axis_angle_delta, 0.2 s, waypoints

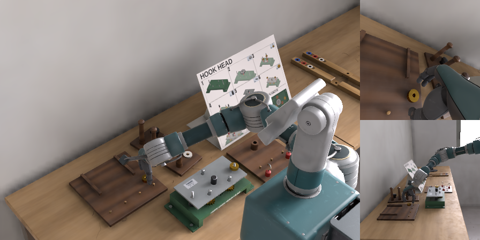R 631 -19 49, 0 0 -100, 90 -43 0, 56, tips 15 11 124, 24 82 125, 6 82 125, -10 40 66, -21 39 59. Base. Camera -320 701 1300, 56 -51 -65, -66 -75 2

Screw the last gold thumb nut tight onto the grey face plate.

position: 0.0 0.1 -0.3; gripper: 4.9; thumb: 0.0 0.5 0.0; index: 0.0 -0.5 0.0; middle: 0.0 -0.5 0.0; little: 0.0 0.0 0.0
base: 0.0 0.0 0.0
